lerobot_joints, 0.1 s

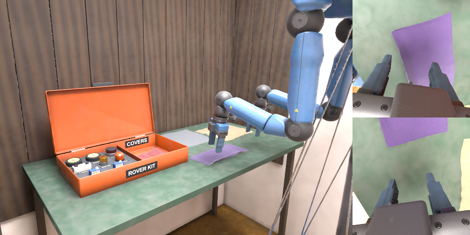R joints -30 -1 111 -5 -100 -62, 415 -46 87, 18 1 -98, 98 0 18, 50. L joints 10 -9 118 1 -100 59, 403 266 82, 16 1 -99, 92 -36 15, 66. Torso joints 735. Base. Camera -348 1118 492, 75 -62 -24, -63 -77 1
{"right_j1.pos": -29.7, "right_j2.pos": -1.5, "right_j3.pos": 111.1, "right_j4.pos": -4.8, "right_j5.pos": -100.5, "right_j6.pos": -61.8, "right_grip.pos": 53, "left_j1.pos": 9.6, "left_j2.pos": -9.2, "left_j3.pos": 118.0, "left_j4.pos": 1.0, "left_j5.pos": -99.5, "left_j6.pos": 59.3, "left_grip.pos": 70, "t1.pos": 734.9, "forward.pos": 0.0, "left.pos": 0.0, "turn_left.pos": 0.0}

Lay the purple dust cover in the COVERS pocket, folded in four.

{"right_j1.pos": -23.4, "right_j2.pos": 0.4, "right_j3.pos": 110.3, "right_j4.pos": -2.8, "right_j5.pos": -103.9, "right_j6.pos": -67.6, "right_grip.pos": 53, "left_j1.pos": 6.7, "left_j2.pos": -6.2, "left_j3.pos": 115.9, "left_j4.pos": -0.3, "left_j5.pos": -103.3, "left_j6.pos": 54.1, "left_grip.pos": 70, "t1.pos": 734.9, "forward.pos": 0.0, "left.pos": 0.0, "turn_left.pos": 0.0}
